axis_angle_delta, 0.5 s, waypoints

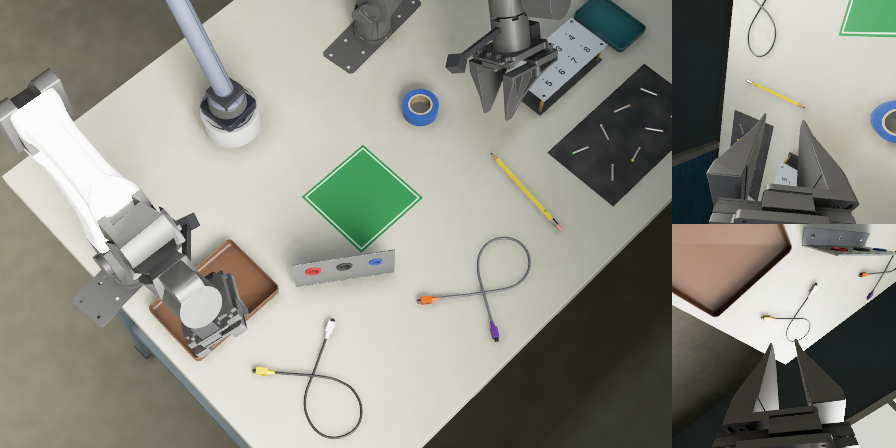R 285 -278 134, 47 15 -87, 39 85 36, 28. L 363 237 117, 47 -31 -83, -86 6 -51, 45. Camera 760 -548 1482, -30 31 -90, 76 65 -3

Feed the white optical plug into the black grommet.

right position: 4.9 3.6 -3.1; rotation: 0.54 0.15 -0.83 23.3
left position: -1.0 -10.9 -1.3; rotation: 0.20 -0.47 -0.86 41.6
